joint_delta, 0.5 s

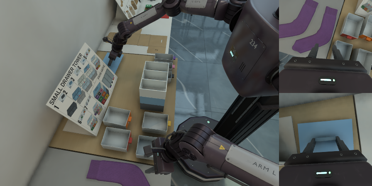R joints 85 36 -122 46 -39 4 -52, 703 -431 34, 42 -14 -90, -30 -95 1, 69. L joints 113 71 -126 120 -52 -22 -49, 511 298 149, 50 0 -87, 0 -100 0, 47. Torso joints 747. Base. Camera 530 468 812, -1 -61 -79, -100 6 -4

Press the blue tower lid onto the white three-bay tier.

R651704546871361349548490 L499499500499501500500500 B500500500
